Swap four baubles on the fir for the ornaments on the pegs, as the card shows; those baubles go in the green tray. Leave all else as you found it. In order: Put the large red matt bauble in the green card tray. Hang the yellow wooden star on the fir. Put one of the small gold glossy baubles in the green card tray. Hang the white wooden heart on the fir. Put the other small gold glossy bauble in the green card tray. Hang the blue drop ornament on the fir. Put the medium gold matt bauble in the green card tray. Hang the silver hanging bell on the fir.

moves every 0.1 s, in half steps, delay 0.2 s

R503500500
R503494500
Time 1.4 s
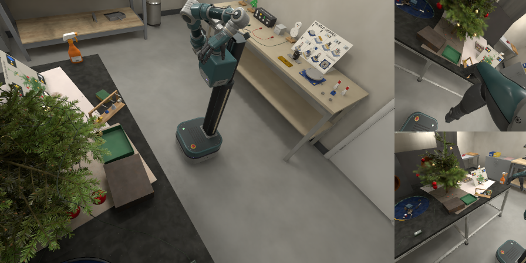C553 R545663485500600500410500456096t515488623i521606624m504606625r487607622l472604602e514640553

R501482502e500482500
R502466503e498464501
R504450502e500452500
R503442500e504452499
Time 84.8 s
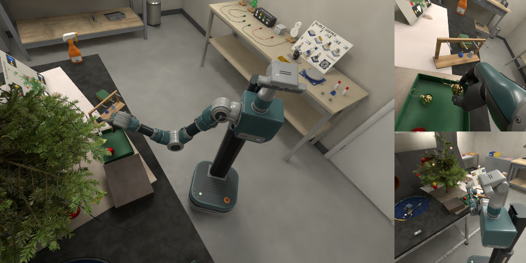C553 R417762436477597493471500596014t515527624i515567625m507545562r490542556l478542551e508759420

R484540487496500511500
R482548484495500517500
R483554485495500517500
R486552488497500512500
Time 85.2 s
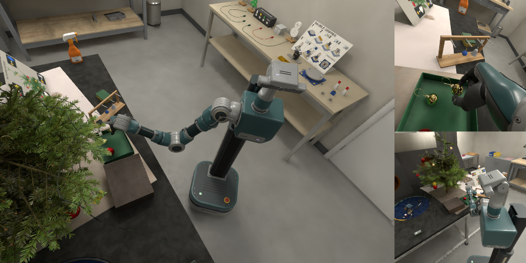C553 R415767434471595491471500596014t515527624i515567625m507545562r490542556l478542551e510760419

R492540493498500507500
R499528498
R501514502e502502509
hold
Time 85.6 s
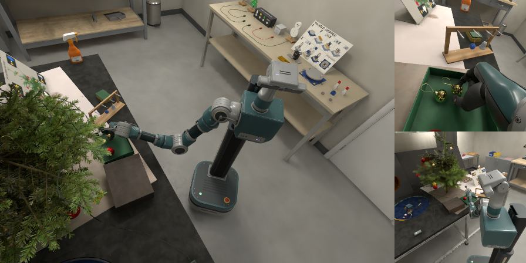C553 R411776432465593489471500596014t515527624i515567625m507545562r490542556l478542551e515763418

hold
Rt500511497i502487496r500501500
Rt500508498i502490497
Rt500503499i500497499r499500500
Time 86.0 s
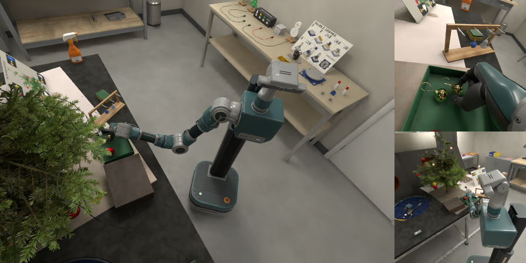C553 R411778432464593489471500596014t515527624i515567625m507545562r490542556l478542551e515763419

Rt501500500i500501500r500499500
Rt501500500i500502500
Rt500499500i500502500
Rt500498500i500502500
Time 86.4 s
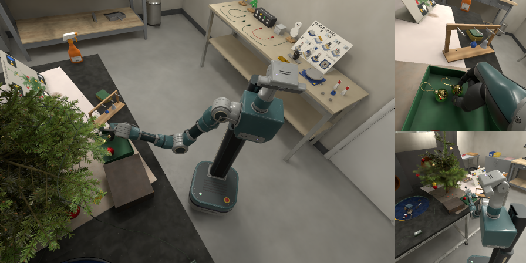C553 R411778432464593489471500596016t515525624i515568625m507545562r490542556l478542551e515763419

Rt500494500i500506500m500499502r500500501l500499501
Rt500495500m500498506r500499502l501497503
Rm500498507r500499506l500499504
Ri500501500m500499507r500499504l500500505
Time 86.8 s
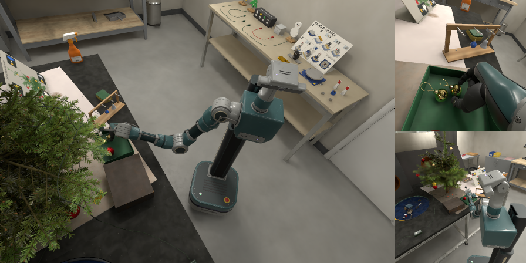C553 R411778432464593489471500596022t515521624i515572625m507545564r490542557l478541551e515763419

R504496502m500500506l501499505
R505482503r500500502
R509464505l501499503
R514440512500502503500r500500502
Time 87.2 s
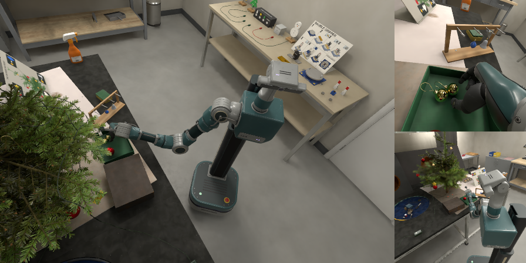C553 R411778432464593489471500596024t515520624i515575625m507543572r490541561l478540557e515763419

R519426521499504506500t500499500i500501500r500500502
R522428534501512514500r500500502
R520442545502522522500r500500502
R518464552501528524500e513510513
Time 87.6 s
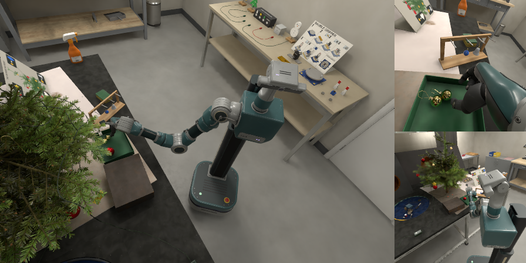C553 R414766435461592490473499596025t515519624i515575625m507543574r490541564l479539559e514763419

R514478553503528526500
R512488551503528526500
R511492550502528529500
R511492550502528529500
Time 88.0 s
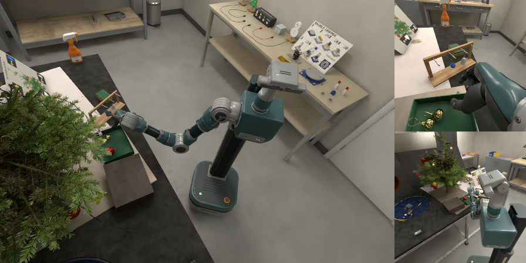C553 R417759446445584500492495600026t515519624i515575625m507543574r490540566l479539560e516764421

R511494550502528529500
R507496548503528526500
R503500543503526526500
R497506538503526526500
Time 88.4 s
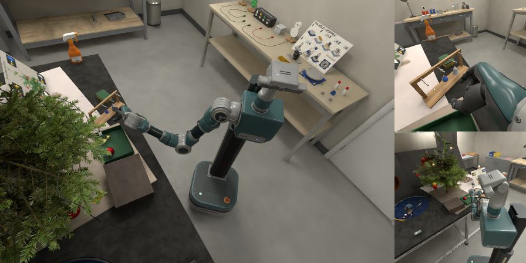C553 R418757456431571513513494599026t515519624i515575625m507543574r490541566l479539560e521767421

R491510530501524524500
R483516524502522522500e487492506
R479516519500520520500
R483516514501516514500
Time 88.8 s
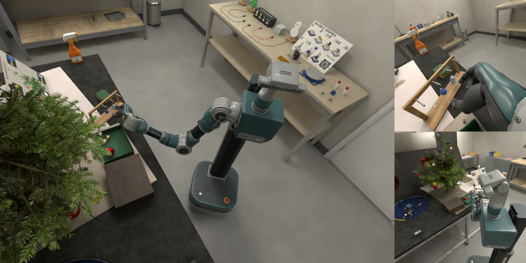C553 R416758464423558527531497595026t515519624i515575625m507543574r490541566l479539560e521767420

R488512507500510510500
R492506503501506507500
R498502501500502503500
hold
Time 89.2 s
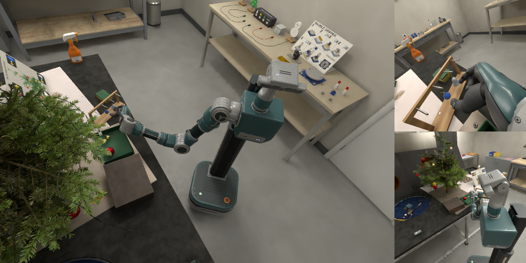C553 R412761467421551535540500592026t515519624i515575625m507543574r490541566l479539560e519766421

hold
hold
hold
R491510505501500502500
R479522512502500506500
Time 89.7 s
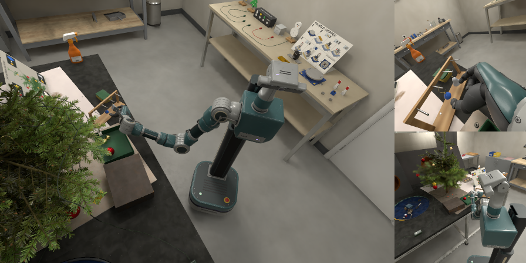C553 R412761467421550535541500591026t515519624i515575625m507543574r490541566l479539560e518765421

R466532519503500508500
R462536520505500509500
R465530517
R471522512t500503500i500498500
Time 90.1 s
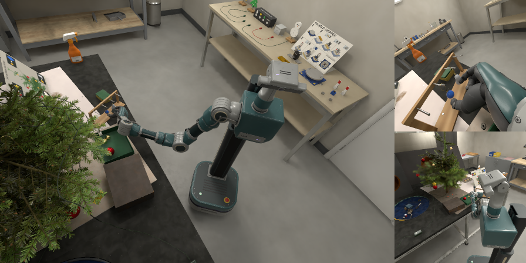C553 R406766469419546536541500591026t515519624i515575625m507543574r490541566l479539560e517764423

R477512513t500505500i500496500
R482510509i500496500
R492504506t500504500i500496500
R498500501t500504500i500496500
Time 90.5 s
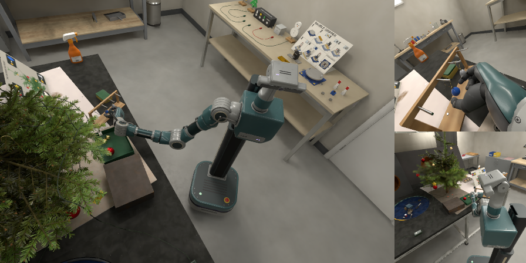C553 R401770472418544537541500591022t515521624i515574625m507543574r490541566l479539560e512761425

R503498500501500502500i500496500
Rt500504500i500496500
Rt500504500i500496500
Rt500504500i500496500
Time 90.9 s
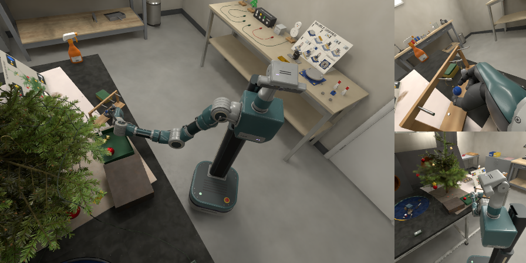C553 R399771473418544537541499591014t515526624i515568625m507543574r490541566l479539560e511761426

Rt499504500i500495500
Rt500501499i500498499
Rt500505498i501494498m500500499r500500499l500500499
Rt501510497i502490497m500500497r500500497l500500497
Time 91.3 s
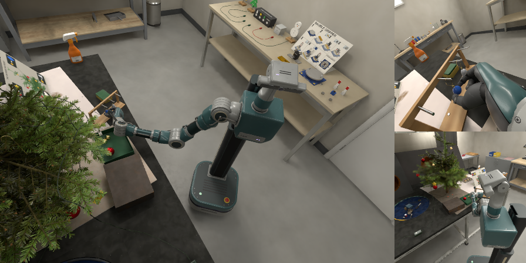C553 R399771473418544537541499591010t515529625i515565626m507543574r490541566l479539560e511761426

Rt501511497l501500497
Rm500500497r500500497
R503496500i501490497m500500497r500500497l501501497
R506488498m500500497
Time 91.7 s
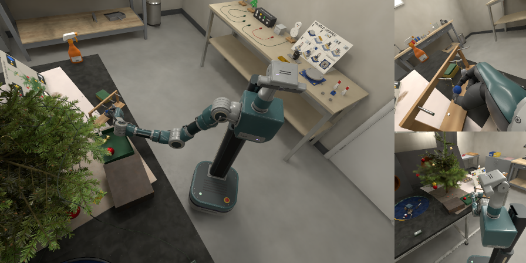C553 R399771473418544537541499591009t516530624i516564625m507543571r490540563l479539557e511761426

R512480496m500500497r500500497l500500498
R524482489m500500497l500500498
R535484483m500500497r500501497l500500498
R539466482
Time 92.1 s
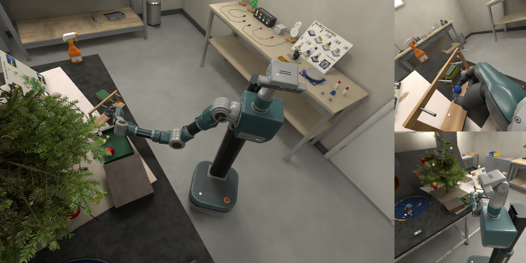C553 R400769472418544537541499591008t515530624i516564625m507544568r490540560l479540554e511761426

R535436483m500501498l500501499
R533414484498494501500m500501498r499501499l500501499e511506494
R534406486500486503500
R534398488499476506500
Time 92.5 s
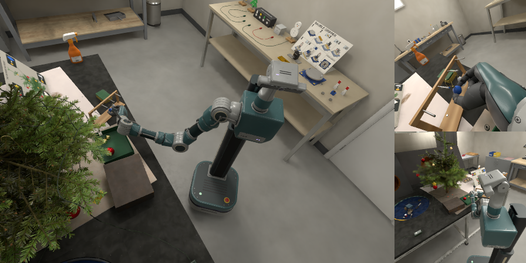C553 R408760468418544537541500591009t515530624i516564625m507544564r491541557l479540552e516764423

R536394487499468506500r500501499l500501499e514510514
R535392483499464506500e507506522
R532392480499462506500e499500524
R526394469498462507500e486492521
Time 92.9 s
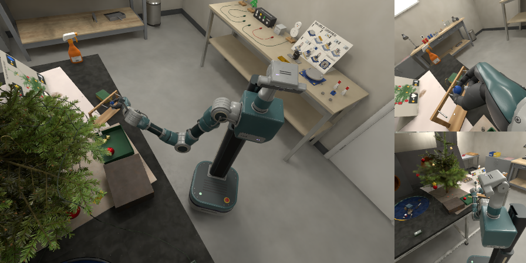C553 R414739464411542520523501597009t515530624i516564625m507545563r490542556l478541551e520766423

R522398460498462507500e478486520
R517402451498462507500e470480516
R512404444499462508500e461474513
R511406440499462506500e453470509
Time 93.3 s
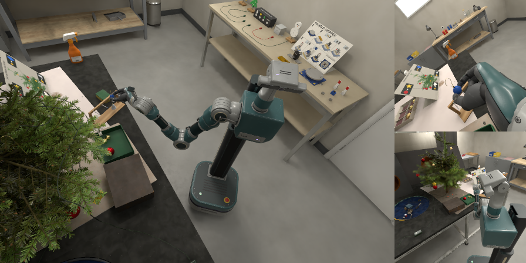C553 R419718456408538495496503600009t515530624i516564625m507545563r490543556l478542551e518765428

R510408439499462506500e448464508
R510408439498462507500e445458505
R510408439498462507500e444452503
R511406440498462507500e442446500
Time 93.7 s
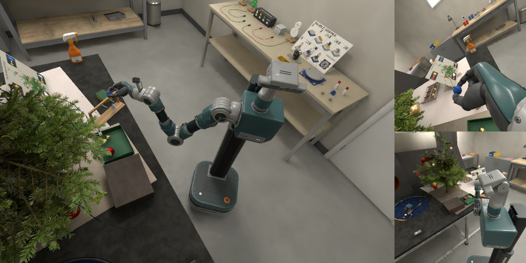C553 R421699443411534471470503595009t515530624i516564625m507545563r490543556l478542551e509759430

R511406440498462507500e442440500
R509408437498462507500e445436498
R505410435499462506500e449432500
R490418429499464506500e455436497
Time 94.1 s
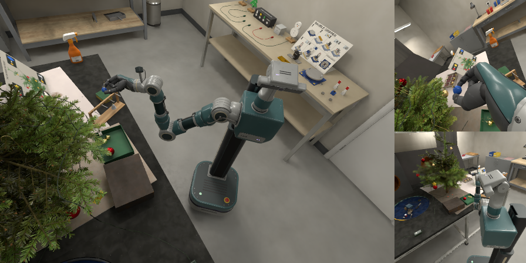C553 R423680430420529448446502584009t515530624i516564625m507545563r490543556l478542551e497748430

R471432424498468504500e463444498
R448460421498478504500t503510498i501491498e476462496
R431484422498486504500e488478497
R419506426e493488498
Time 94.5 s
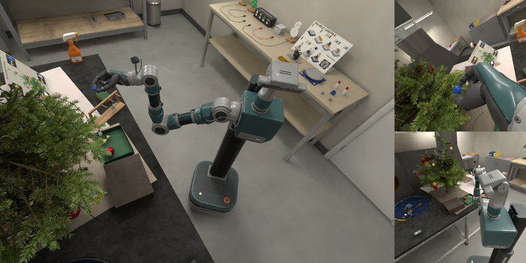C553 R419664414434527430428501569009t515530624i516564625m507545563r490543556l478542551e487735430

R416514432
R423516441
R433512451t500510497i501490497
R452506464
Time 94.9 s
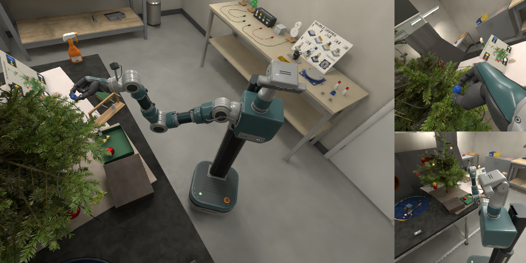C553 R403665399437526427425500566009t517530624i515564625m507545563r490543556l478542551e485730430

R469502476
R486500488
R496500498
hold
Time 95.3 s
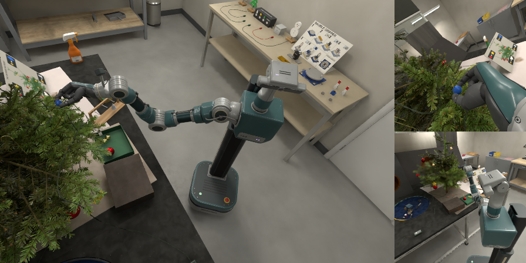C553 R393667392436526427425500566009t516530624i515564625m507545563r490543556l478542551e483726429

hold
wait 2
R497500492
R488500484
R482500481
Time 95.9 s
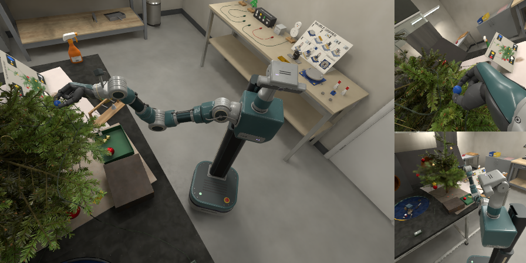C553 R393667392436525427425500566009t516530624i515564625m507545563r490543556l478542551e483726428

R481498482500500500500
R482496484e492480506
R483496485e492480509
R483496488
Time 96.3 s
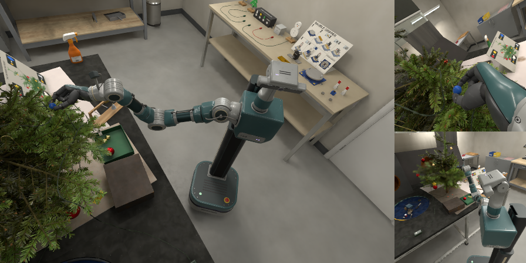C553 R389667388436526427425500566009t516530624i515564625m507545563r490543556l478542551e482724428

R484498487
R492496493
hold
hold
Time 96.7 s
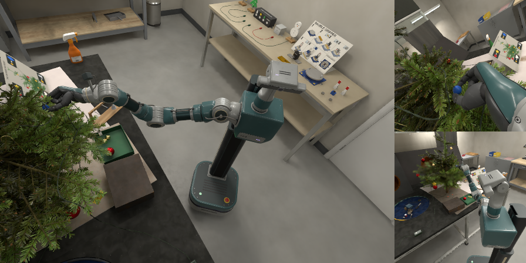C553 R385667385436526427425500566009t516530624i515564625m507545563r490543556l478542551e480720429

R504498502
hold
R503504500
R502510503t500510497
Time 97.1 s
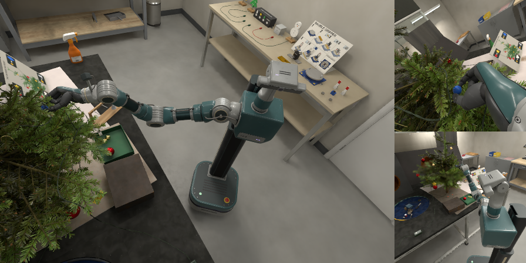C553 R384667384436526427425500566009t516530624i515564625m507545563r490543556l478542551e480720429

R502512503t500505499i501495499
Rt501500500i500499500
R504500502t501499500i500501500
Rt500499500i500502500
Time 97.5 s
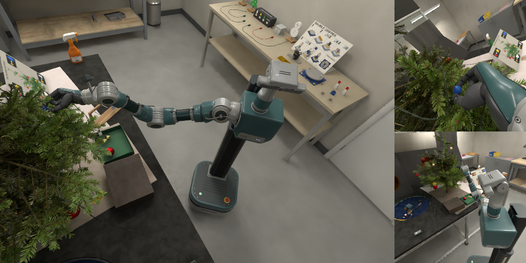C553 R384669384436526427425500566010t516530624i515564625m507545563r490543556l478542551e481721429

Rt500498500i500502500
Rt500497500i500503500
Rt500491500i500508500m500499504r500500503l500499503
Rt499490500i500510500m500500506r500499504
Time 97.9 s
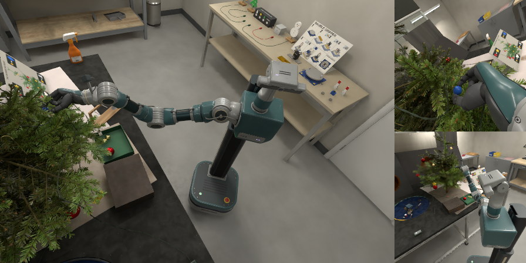C553 R384669384436526427425500566013t516528624i515567625m507545563r490543556l478542551e481722429

Rt499492500m499500506r500498507l501498506
Rm499500506
Rm500499505r500500503l500500503
Rr500500502l500500502
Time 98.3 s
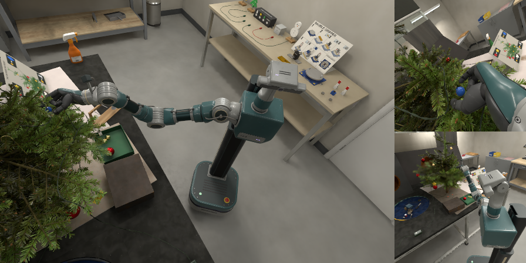C553 R384669384436526427425500566027t515518624i515576625m507544569r490541560l478540555e481722429

R509496508m500500502r500500502l500500502
R518492519
R533490532t500495500i500505500r500500501
R547490544
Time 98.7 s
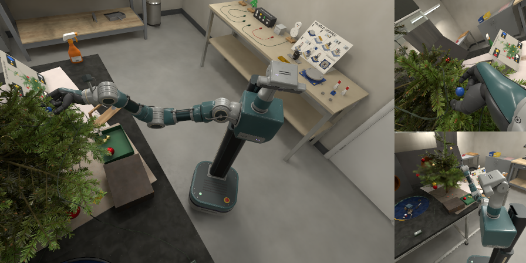C553 R385669385436526427425500566029t515516624i515577625m506543574r490541565l478539559e481722429

R559494555
R569504568500502500500
R572512581498504501500e527550505
R571518590498506501500e529552508
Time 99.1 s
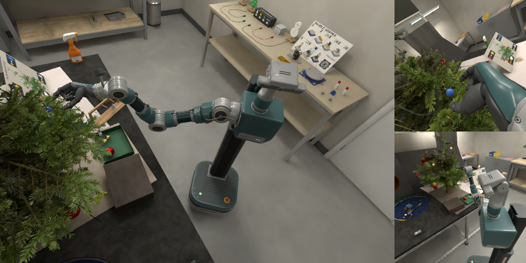C553 R395667394436526427425500566036t515512624i515582625m506543574r490541565l478539559e483727429

R563526596498506501500e531550506
R548540597e532550502
R521556591500498500500e534548504
R488572581500494500500e532542505
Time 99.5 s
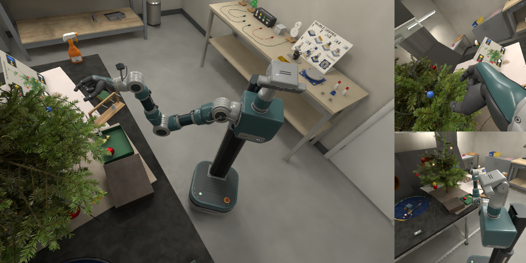C553 R406671410433524429427500569036t515512624i515582625m506543574r490541565l478539559e489737430

R460580569500492500500e526532507
R446584558502490499500
R442576546502488499500
R443566535502488499500
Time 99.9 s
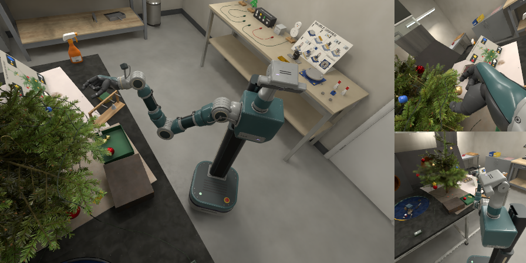C553 R404687428437524427424500565036t515512624i515582625m506543574r490541565l478539559e495746431

R450548524503490500500
R460532511503494500500
R476514501500496500500
R492506499
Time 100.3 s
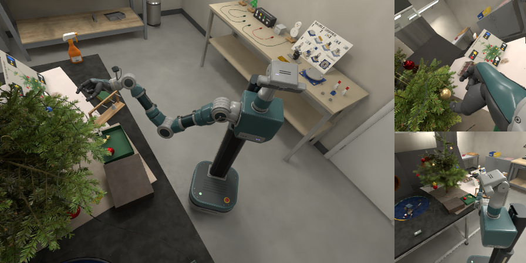C553 R394699434443526422419500559036t515512624i515582625m506543574r490541565l478539559e496746433

R500498500500500500500
hold
hold
hold
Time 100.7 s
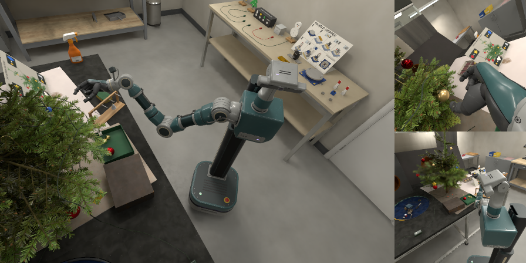C553 R390701435444526421418500558036t515512624i515582625m506543574r490541565l478539559e495745434

hold
hold
hold
hold
